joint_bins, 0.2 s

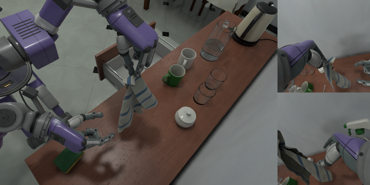R joints 139 19 -84 105 -135 55 -40, 572 171 1091, 19 88 -43, 98 -21 1, 36, tips 15 11 125, 15 82 126, 7 44 74, -10 40 66. L joints 16 138 49 78 108 -75 46, 567 286 1238, 19 -10 -98, -93 -32 -15, 0, tips 16 -37 125, 17 -50 125, 7 -45 63, -10 -43 56. Torso joints 281. Camera 728 101 1545, -32 41 -85, 70 71 8

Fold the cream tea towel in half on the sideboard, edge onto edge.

128 132 128 126 138 116 114 97 128 128 128 128 128 128 128 128 128 128 128 128 129 114 134 133 134 133 107 0 128 128 128 128 128 128 128 128 128 128 128 128 128
